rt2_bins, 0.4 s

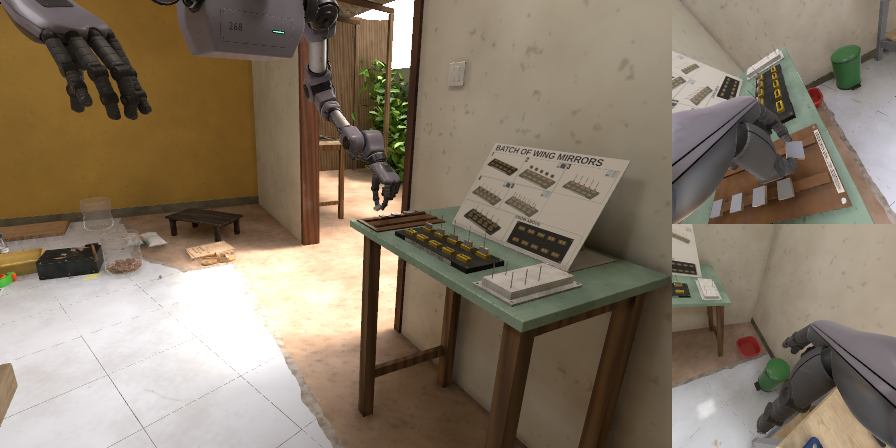R 454 -448 374, -8 16 -98, 93 37 -1, 96, tips 15 -12 123, 26 105 124, 5 106 125, -16 106 122, -40 102 103. L 192 362 55, -1 -9 -100, -99 10 0, 10, tips 14 -29 124, 22 -63 125, 5 -44 66, -11 -40 59, -27 -38 54. Base. Camera 1042 -566 384, -72 62 -30, 65 76 1

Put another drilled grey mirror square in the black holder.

0 128 128 128 128 128 128 0 128 128 128 128 128 128 128 128 128 128 128 128 128 128 128 164 122 131 182 111 128 255 128 128 128 128 128 128 128 128 127 128 128 127 128 127 127 128 128 128
